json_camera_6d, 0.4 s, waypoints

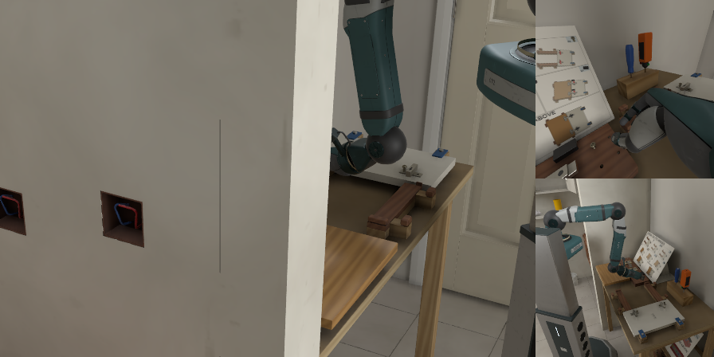R 45 15 1789, -74 65 18, -13 -40 91, 9, tips 15 30 124, 15 64 125, 6 44 74. Base. Camera 825, 2 -91 -41
{"arm": {"position": [0.045, 0.015, 1.789], "rotation": [-0.662, -0.648, -0.378, -0.130, -0.397, 0.908], "gripper": 0.009, "thumb": [0.015, 0.030, 0.124], "index": [0.015, 0.064, 0.125], "middle": [0.006, 0.044, 0.074]}, "base": [0.000, 0.000, 0.000]}

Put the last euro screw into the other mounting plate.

{"arm": {"position": [-0.002, 0.046, 1.770], "rotation": [-0.651, -0.620, -0.438, -0.233, -0.385, 0.893], "gripper": 0.009, "thumb": [0.015, 0.030, 0.124], "index": [0.015, 0.064, 0.125], "middle": [0.006, 0.044, 0.074]}, "base": [0.000, 0.000, 0.000]}
